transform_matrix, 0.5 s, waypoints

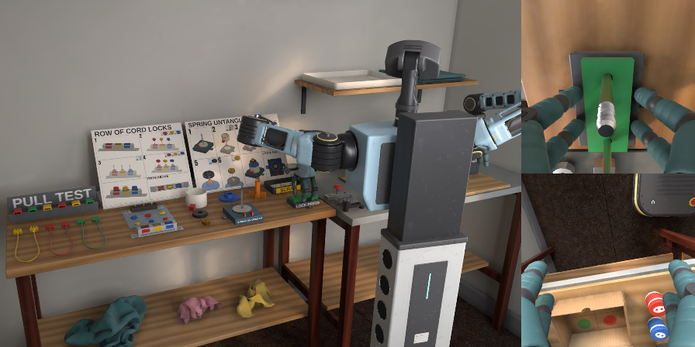R 258 -398 968, 0 0 -100, 0 100 0, 112, tips 19 -66 131, 19 66 131, -19 66 131, -19 -66 131. L 458 155 815, 1 0 -100, 99 16 1, 48, tips 18 32 131, 19 -32 131, -19 -33 131, -19 32 130. Base. Camera -1243 782 1540, 91 -24 -33, -25 -97 1
right matrix: -1.000 -0.001 -0.003 0.258 -0.001 1.000 0.003 -0.398 0.003 0.003 -1.000 0.968; gripper: 0.112; thumb: 0.019 -0.066 0.131; index: 0.019 0.066 0.131; middle: -0.019 0.066 0.131; ring: -0.019 -0.066 0.131
left matrix: -0.164 0.986 0.006 0.458 0.986 0.164 -0.003 0.155 -0.004 0.006 -1.000 0.815; gripper: 0.048; thumb: 0.018 0.032 0.131; index: 0.019 -0.032 0.131; middle: -0.019 -0.033 0.131; ring: -0.019 0.032 0.130
base: 0.000 0.000 0.000

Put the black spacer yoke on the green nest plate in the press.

right matrix: -1.000 -0.001 -0.003 0.259 -0.001 1.000 0.003 -0.397 0.003 0.003 -1.000 0.968
left matrix: -0.170 0.985 -0.002 0.453 0.985 0.170 -0.002 0.146 -0.002 -0.002 -1.000 0.884; gripper: 0.050; thumb: 0.018 0.033 0.131; index: 0.019 -0.033 0.131; ring: -0.019 0.033 0.130
